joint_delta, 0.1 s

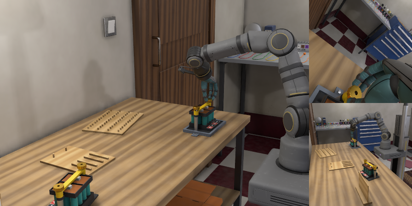R joints 49 23 52 94 -53 88 118, 452 -152 106, 1 0 -100, -25 -97 -1, 19, tips 13 23 104, 21 54 105, 5 55 105. Torso joints 424. Base. Camera -134 1259 573, 49 -82 -30, -86 -51 -3

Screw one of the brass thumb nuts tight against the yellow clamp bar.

R419581443384527637645485t503512496i499493498m500494498 B500500500
